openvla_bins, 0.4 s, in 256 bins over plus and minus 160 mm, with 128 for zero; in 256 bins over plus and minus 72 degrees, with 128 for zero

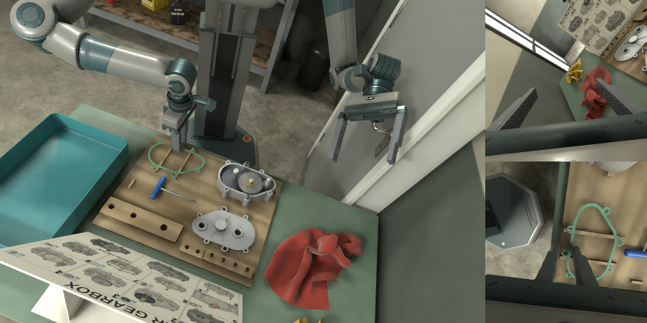R -200 -58 915, -18 58 79, -32 73 -61, 30. L 281 -10 686, -34 90 -28, -68 -3 73, 128. Base. Camera 757, 18 -58 -79

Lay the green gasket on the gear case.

128 128 128 128 128 128 39 128 128 128 128 128 128 255 128 128 128
